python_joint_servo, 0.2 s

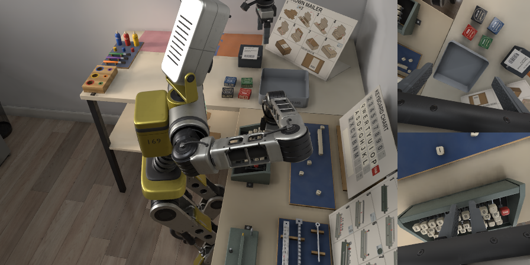R joints 110 18 -108 112 -76 73 108, 347 -20 88, 0 0 -100, -33 -94 0, 20. L joints -13 129 26 88 128 -99 15, 387 392 316, 0 0 -100, 0 100 0, 110. Torso joints 376. Base. Camera 73 -932 1051, 1 73 -69, 99 -7 -7
right.servo_j([1.923, 0.314, -1.878, 1.958, -1.322, 1.274, 1.890])
right.gripper.move(0.020)
left.servo_j([-0.220, 2.253, 0.451, 1.535, 2.237, -1.727, 0.254])
left.gripper.move(0.110)
torso.move(0.376)
base.move(0.000, 0.000, 0.000)

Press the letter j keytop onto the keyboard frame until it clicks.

right.servo_j([1.889, 0.421, -1.923, 1.876, -1.350, 1.284, 1.759])
left.servo_j([-0.221, 2.254, 0.451, 1.535, 2.237, -1.726, 0.254])
